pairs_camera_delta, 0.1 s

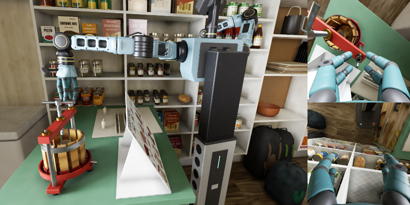R 370 -302 1432, -3 95 31, -95 8 -32, 112, tips 19 -66 131, 19 66 131, -19 66 131, -19 -66 131. L -358 -23 766, -5 97 23, -67 -20 71, 29, tips 18 23 131, 19 -22 131, -19 -22 131, -19 22 131. Base. Camera 507, 3 -95 -31

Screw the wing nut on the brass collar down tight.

R: position x=+0 y=+0 z=+0 rotation rx=-0.1 ry=+0.0 rz=+0.0 | L: position x=-10 y=-4 z=-1 rotation rx=-7.5 ry=-26.1 rz=-4.5 grip=+15 thumb thumb_x=+0 thumb_y=+7 thumb_z=+1 index index_x=+0 index_y=-8 index_z=+0 middle middle_x=+0 middle_y=-8 middle_z=+1 ring ring_x=+0 ring_y=+8 ring_z=+1 | base forward=+0 left=+0 turn_left=+0.0
